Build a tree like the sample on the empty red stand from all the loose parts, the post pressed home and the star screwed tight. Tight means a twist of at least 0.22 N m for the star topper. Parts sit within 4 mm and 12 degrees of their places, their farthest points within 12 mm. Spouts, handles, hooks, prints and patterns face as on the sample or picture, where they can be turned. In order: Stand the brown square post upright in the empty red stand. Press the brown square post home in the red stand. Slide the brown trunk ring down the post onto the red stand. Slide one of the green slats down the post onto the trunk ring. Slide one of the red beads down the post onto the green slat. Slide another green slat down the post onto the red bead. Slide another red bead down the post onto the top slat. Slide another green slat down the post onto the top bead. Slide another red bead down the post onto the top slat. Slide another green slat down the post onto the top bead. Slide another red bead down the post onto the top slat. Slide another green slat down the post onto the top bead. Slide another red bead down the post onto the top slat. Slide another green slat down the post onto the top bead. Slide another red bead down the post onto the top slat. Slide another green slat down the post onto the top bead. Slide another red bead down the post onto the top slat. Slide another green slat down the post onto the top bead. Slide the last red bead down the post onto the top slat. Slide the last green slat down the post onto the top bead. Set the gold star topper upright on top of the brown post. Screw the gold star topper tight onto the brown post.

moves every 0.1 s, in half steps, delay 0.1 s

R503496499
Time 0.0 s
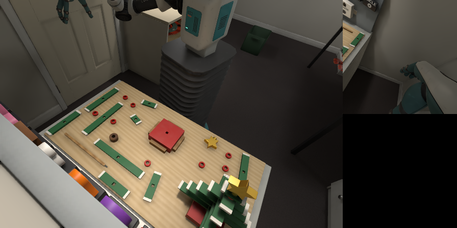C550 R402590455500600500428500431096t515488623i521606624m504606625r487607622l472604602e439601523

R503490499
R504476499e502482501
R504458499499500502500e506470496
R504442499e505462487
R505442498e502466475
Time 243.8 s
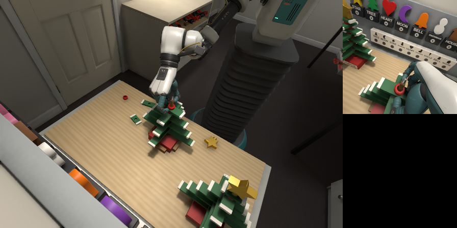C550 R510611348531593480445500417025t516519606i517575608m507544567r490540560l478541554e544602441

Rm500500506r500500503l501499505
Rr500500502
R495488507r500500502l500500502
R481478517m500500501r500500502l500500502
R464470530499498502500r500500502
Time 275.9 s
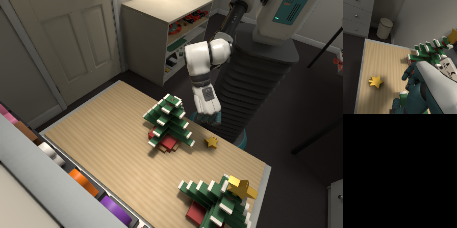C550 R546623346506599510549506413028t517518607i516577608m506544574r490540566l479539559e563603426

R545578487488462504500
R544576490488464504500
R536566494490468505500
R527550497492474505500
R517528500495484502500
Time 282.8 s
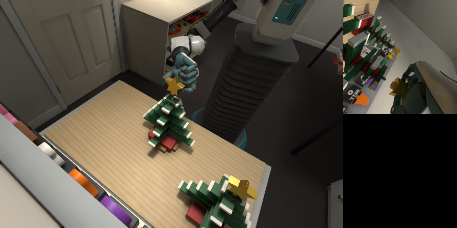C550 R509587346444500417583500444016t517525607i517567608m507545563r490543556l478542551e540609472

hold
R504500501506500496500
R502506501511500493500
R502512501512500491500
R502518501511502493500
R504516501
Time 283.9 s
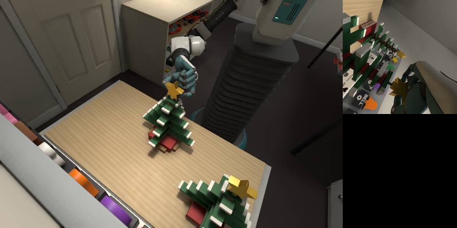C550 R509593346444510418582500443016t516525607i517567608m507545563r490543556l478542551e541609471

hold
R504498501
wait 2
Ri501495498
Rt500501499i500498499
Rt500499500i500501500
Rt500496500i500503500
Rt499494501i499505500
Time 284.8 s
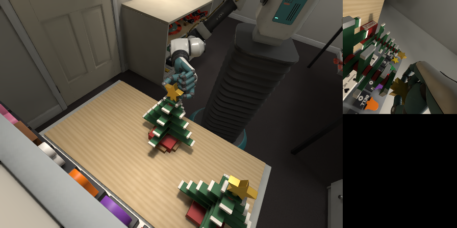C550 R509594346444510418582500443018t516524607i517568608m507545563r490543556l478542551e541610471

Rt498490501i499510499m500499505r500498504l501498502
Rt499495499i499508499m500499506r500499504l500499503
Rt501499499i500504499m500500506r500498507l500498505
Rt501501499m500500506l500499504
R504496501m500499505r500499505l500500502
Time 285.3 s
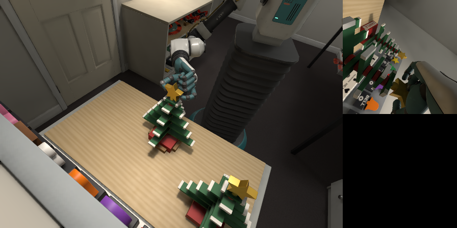C550 R509594346444510418582500443030t516516607i516578607m507544569r490541562l478540555e541610471

R505494504r500500502l501500502
R512490515m500500502r500500502
R520484526l500500502
R531480539l500500502
R535476544
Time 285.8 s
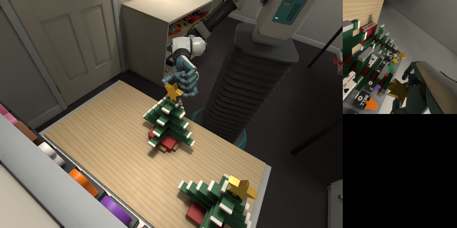C550 R512593349444510418582500443029t516516607i516578607m507544574r490540566l478540558e540609477

R532478541
R525482530
R515488516
hold
hold
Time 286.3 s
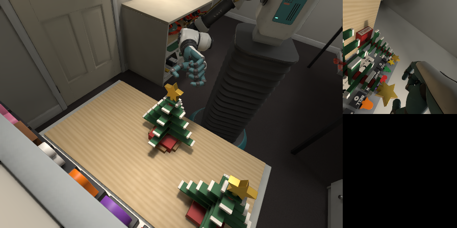C550 R517589357444510418582500443029t516516607i516578607m507544574r490540566l479539560e538607484

hold
hold
hold
R500498500
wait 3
R504492501
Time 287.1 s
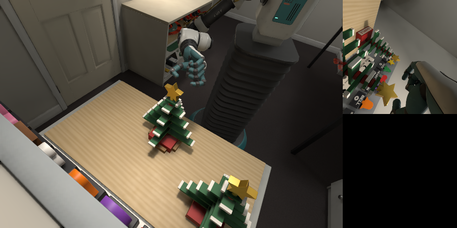C550 R517589357444510418582500443029t516516607i516578607m507544574r490540566l479539560e537607484

R504480501e497480503
R503462499e499464502
R503446499e500450500
R504440499e497446501
R504444501e499448502
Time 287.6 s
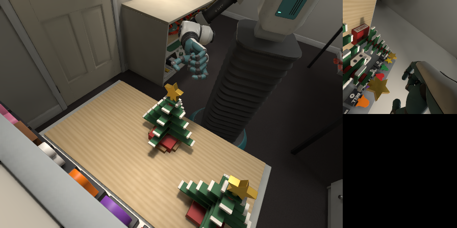C550 R517579357444510418582500443029t516516607i516578607m507544574r490540566l479539560e537599484

R502450501e499450504
R501458498e501454504
R503458499e501456503
R503460499e501456503
R503470499e504460506
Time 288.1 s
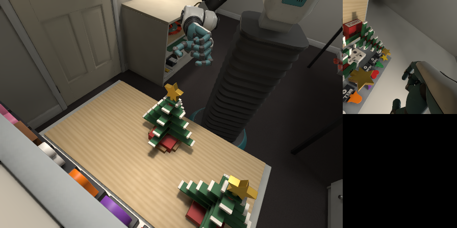C550 R517568357444510418582500443029t516516607i516578607m507544574r490540566l479539560e538587483

hold
hold
hold
hold
hold
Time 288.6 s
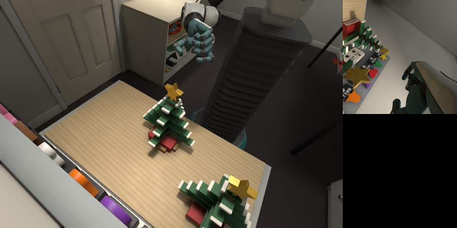C550 R517567357444510418582500443029t516516607i516578607m507544574r490540566l479539560e539585484

hold
Rt500499501i500501503m500500501
Rt501495509i500507511m499501513
Rt502486515i502518516m498511534
Rt500478514i504523512m499541546
Rt499478507i507518505m501553534
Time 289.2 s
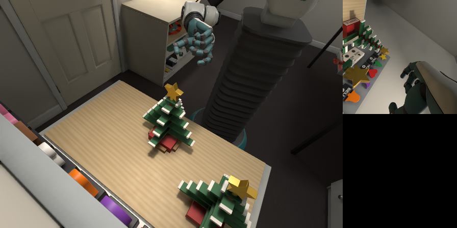C550 R517567357444510418582500443060t517502622i518598624m505557611r490540566l479539560e539585484

Rt500486501m502543514
Rt499494499m501527502
Ri501500500
hold
Rt499500500
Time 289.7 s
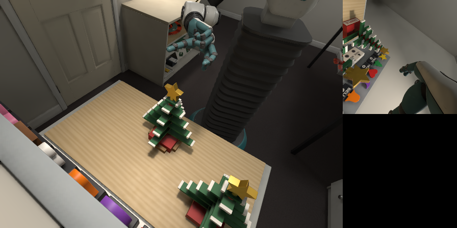C550 R517567357444510418582500443096t515488623i523606624m506607626r490540566l479539560e539585484

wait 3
R501496498500506494500t500515501i500486501m500489499
R497496497500510487500t500517501i500484501m500488499
R494496494499516478500t500514500i500487500m500489499
R492496493499522472500t500512500i500489500m500487500
R491496495500526470500t500515500i500488500m500487500
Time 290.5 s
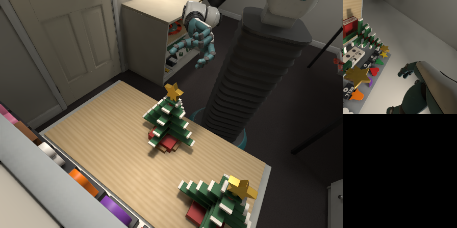C550 R515567357438517423577491437071t515505624i523589625m506593625r490540566l479539560e544589479

R491496495500526470500t500515500i500488500m500488500
R489496496499526472500i500489500m500488500
R489496496498528471500t500502500i500495500m500489500
R490496498498528471500t500501500i500496500m500496500
R492496499500526470500t500498500i500499500m500501500
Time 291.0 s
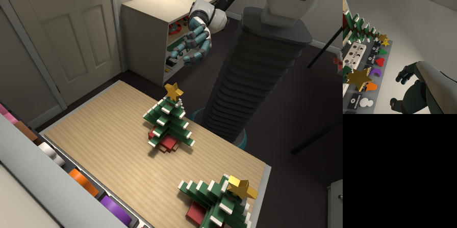C550 R511567356429534438555473421038t515520624i523573625m506573625r490540566l479539560e553594470

R492496499500526470500t500505500i500496500m500499500r500500499l500500499
R492496499498528471500t500502500i500499500m500497500r499500500l500499500
R491498501497528473500t500507499i500496499r500500499l500500499
R491496501497528473500t499500500i500501500r500500501l501500500
R491496501498528471500t500499500
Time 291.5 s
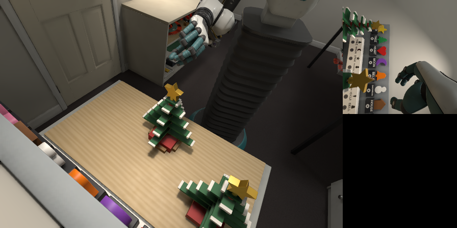C550 R508568357427552455527461412030t515525624i523569625m506572625r490540565l478539559e559595460

R491498501498528471500l500500501
R493498502499528474500
R493498502499528474500
R493498502497528473500
R493498502497528473500
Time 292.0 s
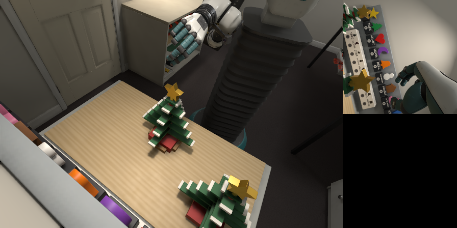C550 R506569357433569471495457410033t515523624i523571625m506571625r490540567l478539560e563593449

R495500502497528473500
R495500502497530473500
R495500502496530475500
R495498502498530476500
R497498503498528476500
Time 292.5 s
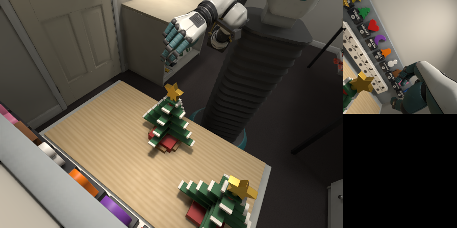C550 R504571358446583485462460417033t515523624i523571625m506571625r490540567l478539560e565590440

R497498503497530473500
R496500505497530473500
R497500503496530475500
R499500504498530476500
R499500504498530476500
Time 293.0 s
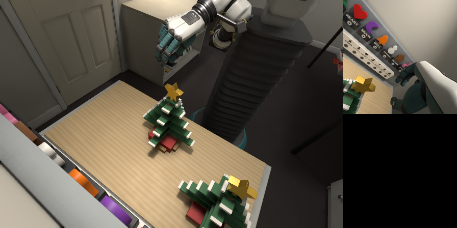C550 R503572359463593495434470431033t515523624i523571625m506571625r490540567l478539560e564584432

R499500504496530475500
R499502504496530475500
R499500504498530476500
R501500504498530476500
R501500503498530476500
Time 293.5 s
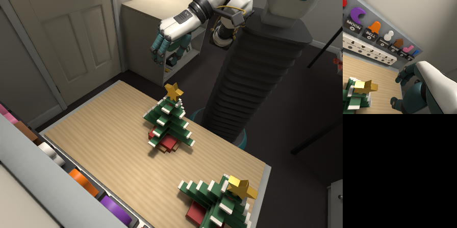C550 R503573360484599500413486452033t515523624i523571625m506571625r490540567l478539560e562578426

R501500503497530478500
R501498503498524482500
R503498503498516489500
R503498503500508494500
hold
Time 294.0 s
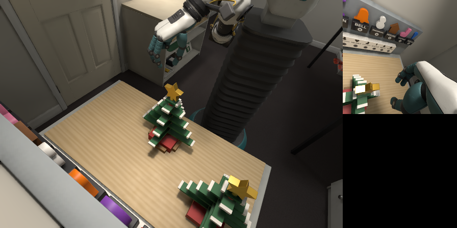C550 R503574360500600500404500471033t515523624i523571625m506571625r490540567l478539560e560574423

hold
hold
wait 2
R506496502
hold
hold
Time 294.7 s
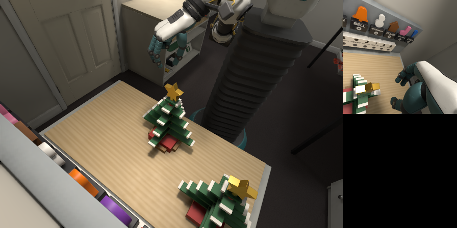C550 R504574360500600500404500472033t515523624i523571625m506571625r490540567l478539560e560574423

hold
B500499501
B498494511
B496485528
B495477543
B495475547
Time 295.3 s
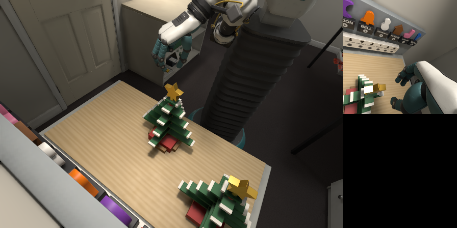C550 R508574353500600500407500464033t515523624i523571625m506571625r490540567l478539560e558574420

B496480538
B498488521
hold
hold
hold
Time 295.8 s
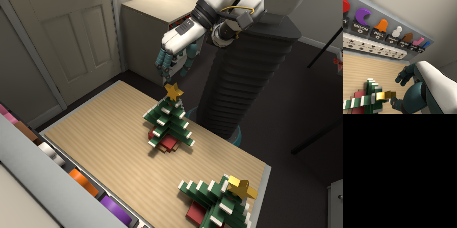C550 R511574347500600500409500458033t515523624i523571625m506571625r490540567l478539560e558574417

hold
hold
hold
hold
hold
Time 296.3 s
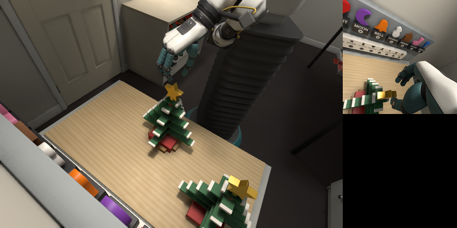C550 R510574347500600500409500458033t515523624i523571625m506571625r490540567l478539560e556574417

hold
hold
R504508501
R503522499
R503530499
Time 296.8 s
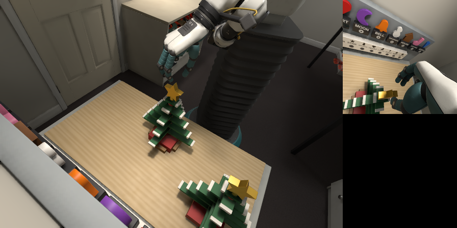C550 R511576347500600500409500458033t515523624i523571625m506571625r490540567l478539560e557575418

R504526501
R505514504
hold
R504496501
hold
hold
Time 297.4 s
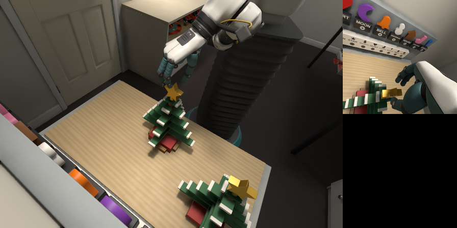C550 R511580347500600500409500458033t515523624i523571625m506571625r490540567l478539560e558577419

R501508503
R501520503499502502500
R501536503499506502500
R502542501500512500500
R502528501500532500500
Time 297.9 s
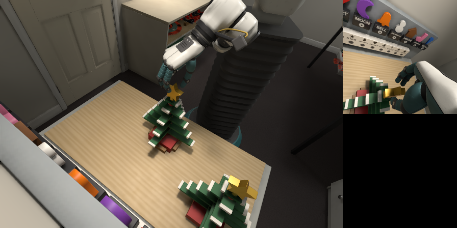C550 R511587347500600500408500462033t515523624i523571625m506571625r490540567l478539560e559579421

R500510500500556500500
R500498500498584499500
R499496502498602499500
R501496503499594502500
R501492503501574503500
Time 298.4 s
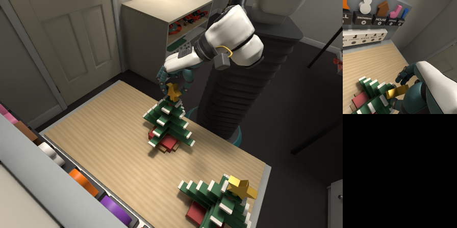C550 R510589346500600500404500529035t515522624i523571625m506572625r490540567l478539560e563567410

R501474504500538500500m500499500
R503456503500504500500m500498500
R503462503500472500500t501500501
R506480502500446500500
R506496502500418500500
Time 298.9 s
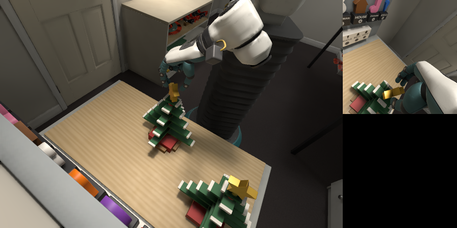C550 R510583347500600500404500527034t515522625i523571625m506571625r490540567l478539560e562566409

R506498502500398500500t500500499m500501500
R503496503500388500500
R505494504499386502500
R505496504499384502500
R507496505500384500500
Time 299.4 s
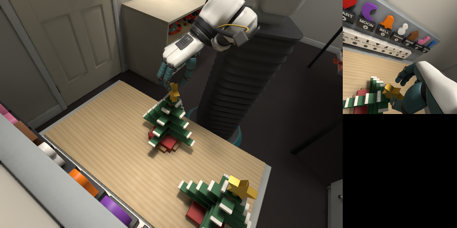C550 R511583347500600500422500437034t515522624i523571625m506572625r490540567l478539560e554580425

R505496504500384500500
R505496504500384500500
R504496506501384498500
R504496506501384498500
R502496505501386498500
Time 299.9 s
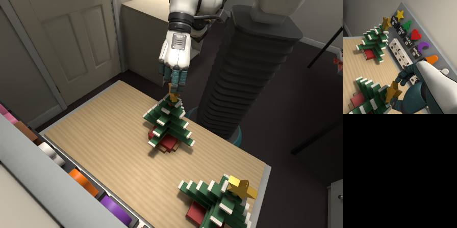C550 R511583348499600500513501401034t515522624i523571625m506572625r490540567l478539560e532574436

R501496504501386498500
R499496504501392498500
R499496504501398498500
R501496504501410498500
R501494504500424500500
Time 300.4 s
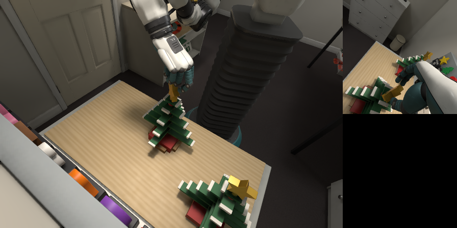C550 R511584348500600500586500449034t515522624i523571625m506572625r490540567l478539560e530557421

R502494505500448500500
R505494504500474500500
hold
hold
hold
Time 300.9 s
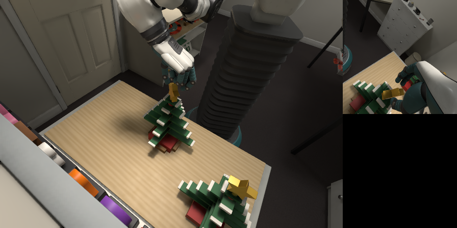C550 R511583348500600500596500471034t515522624i523571625m506572625r490540567l478539560e533548414

R502518505499498502500
R502538505499500502500
R503532503500522500500
R502510501498550499500
R503498503497572501500
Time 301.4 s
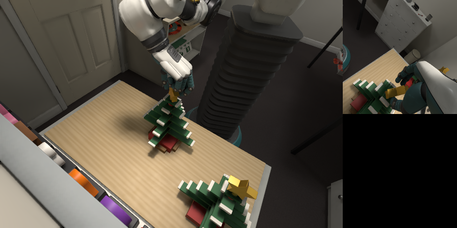C550 R511589348500600500590500457035t515522624i523571625m506572625r490540567l478539560e531556420

R507496505498586499500m500499500
R508496503498596499500t500502500i500499500r500500499
R506496500498604499500t501507499i500496499m500496499r500500498l501500498
R505496498500610500500t502512498i500494499m500493498r500500497
R506496496498614499500t502510498r500500497l501500497
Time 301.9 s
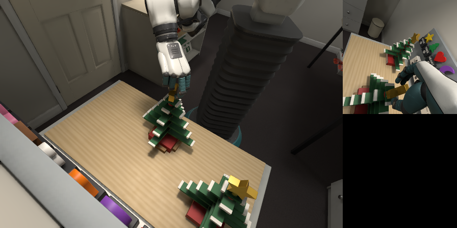C550 R511589348499600500528500404029t515525624i523567625m507572625r490540565l479539558e530574438

R504494495498618499500t501505500i500498500r500500497
R503494497498616499500t500502500m499496499r500500497l501500498
R501496496500616500500t500500501i500501501m499497500r500500497l500500498
R501496496500618500500r500501498l500500498
R501496498502618501500t501500500m500498500l500501499
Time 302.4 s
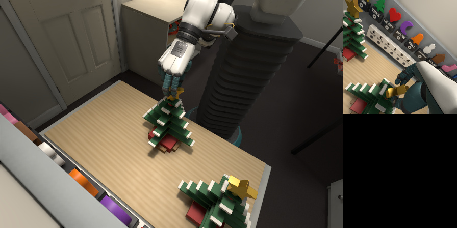C550 R511589347501600499433499425027t515525624i523566625m506570625r490540560l479539555e550583430

R500496500502620501500i500501500r500501500l500501500
R499498502502618501500r500501502l500500501
R499498502502618501500r500500502l500499502
R499496502502612501500r500500502
R501496503502596501500t500501500m500499500l500500502
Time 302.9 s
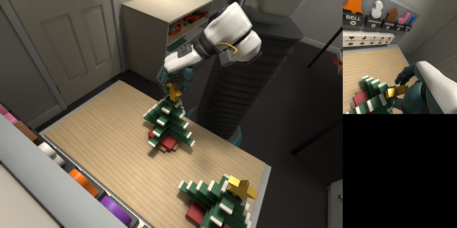C550 R510589347500600499402500518028t515525624i523567625m506569625r490541562l478539556e562570412

R501488503500570500500r500500501
R503468503r500500501
R503456503500500500500t501501500
R503464503500466500500r500500501
R506486502500440500500t500497500i500504500m500502500r500500502l500500502
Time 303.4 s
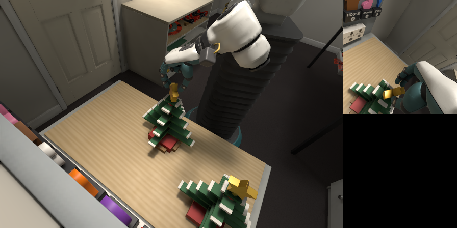C550 R510583347500600500408500539028t515525624i523567625m506569625r490541564l478540558e562563407

R506496502500412500500
R506498502500394500500r500500502
R505496504499386502500l501499501
R505496504499384502500
R505496504499386502500
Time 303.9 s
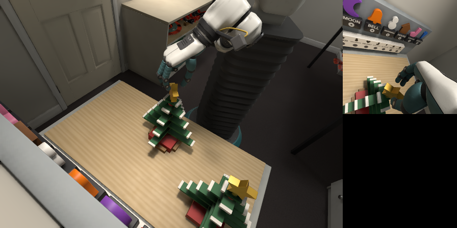C550 R511583347500600500412500453034t515522624i523571625m506571626r490541566l479539560e557579422

R506496502500384500500
R507496505502384501500
R505496504500384500500
R504496506501384498500
R502496507501384498500
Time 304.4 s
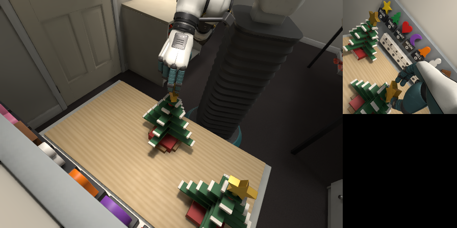C550 R511583348499600500494500400034t515522624i523571625m506571626r490541566l479539560e535577435

R502496505501386498500
R501496504501386498500
R501496504501390498500
R499494504501398498500
R501496503500410500500
